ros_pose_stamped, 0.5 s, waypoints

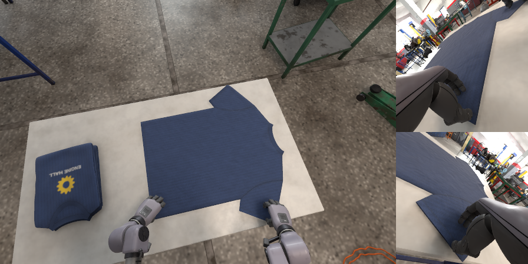R 160 -311 17, 0 0 -100, 100 -9 0, 40, tips 15 19 124, 23 74 126, 5 74 126, -13 75 122, -34 76 109. L 192 182 17, 0 0 -100, -82 57 0, 40, tips 15 -19 125, 23 -74 126, 5 -74 126, -13 -75 122, -34 -76 109. Base. Camera 216 -2 915, 36 -2 -93, -4 -100 0
right_pose: {position: {x: 0.1600, y: -0.3113, z: 0.0167}, orientation: {x: -0.739, y: -0.674, z: 0.000, w: 0.003}}
right_gripper: {position: 0.0400}
right_thumb: {thumb_x: 0.0153, thumb_y: 0.0193, thumb_z: 0.1245}
right_index: {index_x: 0.0229, index_y: 0.0743, index_z: 0.1257}
right_middle: {middle_x: 0.0050, middle_y: 0.0743, middle_z: 0.1255}
right_ring: {ring_x: -0.0133, ring_y: 0.0748, ring_z: 0.1218}
right_little: {little_x: -0.0340, little_y: 0.0755, little_z: 0.1094}
left_pose: {position: {x: 0.1922, y: 0.1817, z: 0.0169}, orientation: {x: -0.463, y: 0.886, z: 0.000, w: 0.001}}
left_gripper: {position: 0.0398}
left_thumb: {thumb_x: 0.0151, thumb_y: -0.0195, thumb_z: 0.1245}
left_index: {index_x: 0.0229, index_y: -0.0744, index_z: 0.1257}
left_middle: {middle_x: 0.0050, middle_y: -0.0742, middle_z: 0.1255}
left_ring: {ring_x: -0.0132, ring_y: -0.0747, ring_z: 0.1218}
left_little: {little_x: -0.0340, little_y: -0.0755, little_z: 0.1094}
base: {forward: 0.0000, left: 0.0000, turn_left: 0.000}

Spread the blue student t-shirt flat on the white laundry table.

right_pose: {position: {x: 0.1599, y: -0.3112, z: 0.0137}, orientation: {x: -0.739, y: -0.674, z: 0.000, w: 0.003}}
right_thumb: {thumb_x: 0.0143, thumb_y: 0.0191, thumb_z: 0.1245}
right_index: {index_x: 0.0229, index_y: 0.0741, index_z: 0.1257}
right_middle: {middle_x: 0.0050, middle_y: 0.0743, middle_z: 0.1256}
right_ring: {ring_x: -0.0135, ring_y: 0.0751, ring_z: 0.1218}
right_little: {little_x: -0.0344, little_y: 0.0754, little_z: 0.1097}
left_pose: {position: {x: 0.1924, y: 0.1817, z: 0.0139}, orientation: {x: -0.463, y: 0.886, z: 0.000, w: 0.001}}
left_gripper: {position: 0.0407}
left_thumb: {thumb_x: 0.0151, thumb_y: -0.0191, thumb_z: 0.1235}
left_index: {index_x: 0.0230, index_y: -0.0743, index_z: 0.1257}
left_middle: {middle_x: 0.0050, middle_y: -0.0752, middle_z: 0.1251}
left_ring: {ring_x: -0.0135, ring_y: -0.0745, ring_z: 0.1218}
left_little: {little_x: -0.0344, little_y: -0.0754, little_z: 0.1097}
